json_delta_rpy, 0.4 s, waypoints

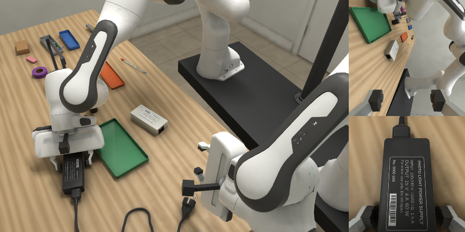R 766 -86 20, 19 63 -76, 96 -29 0, 76. L 492 192 189, 13 -97 -21, -25 -23 94, 60. Camera 767 544 795, -34 -61 -72, -87 49 1

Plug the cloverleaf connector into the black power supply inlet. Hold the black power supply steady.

{"right": {"position": {"x": -10.3, "y": -33.9, "z": 50.1}, "rotation": {"roll": -1.6, "pitch": -2.1, "yaw": -2.1}}}
